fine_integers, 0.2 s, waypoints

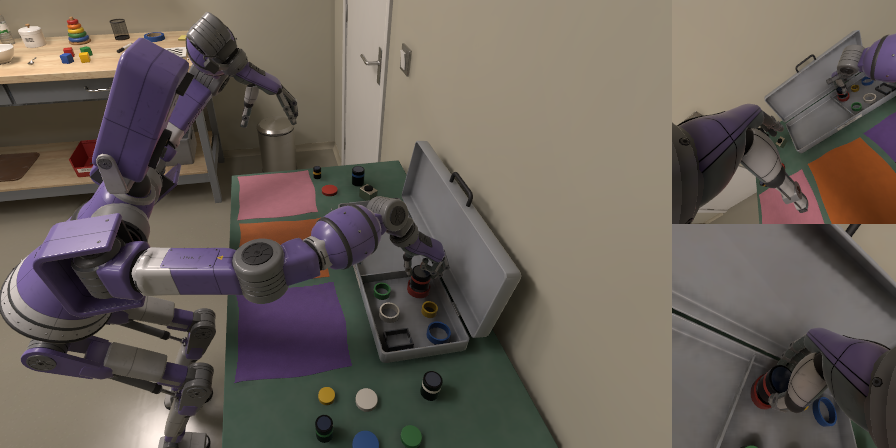R 769 -175 874, 0 1 -100, 98 -18 0, 41, tips 15 18 124, 24 74 125, 6 74 125, -10 43 56. L 440 108 1166, 0 0 -100, -100 0 0, 96, tips 15 12 123, 21 -106 124, 4 -106 125, -13 -107 122. Base. Camera 437 -832 1613, 14 76 -64, 98 -18 0
76872,-17508,87433,-24064,-20072,-33,4061,1548,1803,12421,2394,7365,12532,614,7363,12518,-993,4296,5582,44015,10849,116634,22166,-22226,17,9600,1504,1202,12308,2108,-10565,12424,399,-10619,12530,-1252,-10691,12154,0,0,0

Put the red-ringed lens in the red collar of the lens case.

76833,-17512,87023,-24148,-20148,-14,2579,1725,3970,11925,2265,6219,12315,558,6219,12203,-992,4299,5575,43994,10851,116639,22164,-22230,16,9600,1504,1202,12308,2108,-10565,12424,399,-10619,12530,-1252,-10691,12154,-14,-20,0
